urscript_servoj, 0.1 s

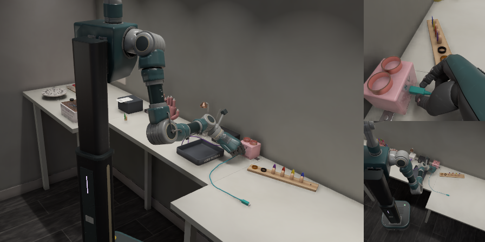R joints -17 19 10 96 148 66 -44, 382 -481 39, 60 -27 -76, -40 -92 1, 4, tips 15 35 124, 16 63 126, 7 45 63, -10 43 56, -22 42 51. Torso joints 851. Base. Camera -1116 -942 823, 82 43 -38, 48 -88 4
servoj([-0.2935, 0.3255, 0.1758, 1.6756, 2.5760, 1.1466, -0.7683])
rq_move(245)
set_thumb([0.015, 0.035, 0.124])
set_index([0.016, 0.063, 0.126])
set_middle([0.007, 0.045, 0.063])
set_ring([-0.010, 0.043, 0.056])
set_little([-0.022, 0.042, 0.051])
set_torso([0.851])
set_base([0.000, 0.000, 0.0000])

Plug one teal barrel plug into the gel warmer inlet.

servoj([-0.2945, 0.3257, 0.1762, 1.6767, 2.5767, 1.1463, -0.7684])
rq_move(215)
set_thumb([0.015, 0.025, 0.124])
set_index([0.015, 0.072, 0.125])
set_middle([0.007, 0.046, 0.067])
set_ring([-0.010, 0.043, 0.059])
set_little([-0.021, 0.039, 0.054])
set_base([0.000, 0.000, 0.0003])
